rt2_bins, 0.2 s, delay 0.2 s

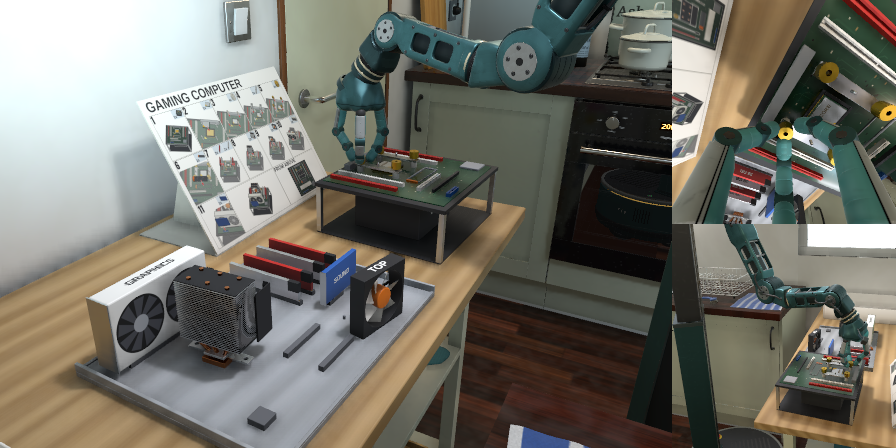R 437 -344 141, 0 1 -100, -85 53 0, 16, tips 0 -15 152, 20 11 154, -10 6 151. Base. Camera 486 760 488, 0 -91 -41, -100 0 0

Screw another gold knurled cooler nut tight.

0 128 128 128 128 128 128 187 128 124 128 127 127 128 123 131 129 128 128 128
